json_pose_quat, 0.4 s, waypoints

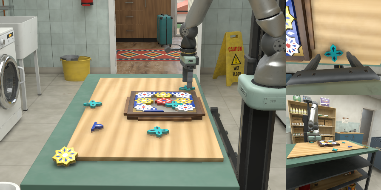R -60 -335 52, 0 0 -100, -99 -12 0, 86. Camera 1588 -478 529, -95 -3 -31, -3 100 -1
{"arm": {"position": [-0.060, -0.335, 0.052], "rotation": [0.000, -0.749, 0.663, -0.001], "gripper": 0.086}}

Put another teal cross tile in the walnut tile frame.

{"arm": {"position": [-0.061, -0.334, 0.033]}}
